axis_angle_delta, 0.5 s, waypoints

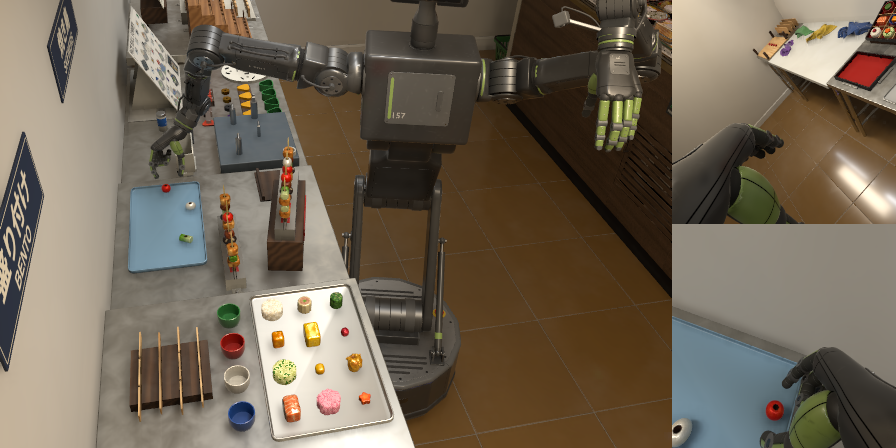R 16 -693 64, 40 11 -91, 27 -96 0, 35, tips 15 13 125, 15 81 125, 7 43 74, -10 40 66, -21 39 60. L 482 289 553, 0 0 -100, -100 0 0, 96, tips 15 12 123, 21 -106 124, 4 -106 125, -13 -107 122, -28 -104 102. Base. Camera 1566 -160 1161, -78 -2 -63, -5 100 3

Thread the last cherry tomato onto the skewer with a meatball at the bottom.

right position: 0.5 -0.9 -3.1; rotation: 0.11 -0.03 0.99 0.1; gripper: 2.4; thumb: -0.1 0.7 0.0; index: 0.0 -0.9 0.0; middle: 0.0 0.0 0.0; ring: 0.0 0.0 0.0; little: 0.0 0.0 0.0
left position: 0.0 0.0 0.0; rotation: -0.91 0.26 -0.33 0.1
base: -0.1 0.0 0.0
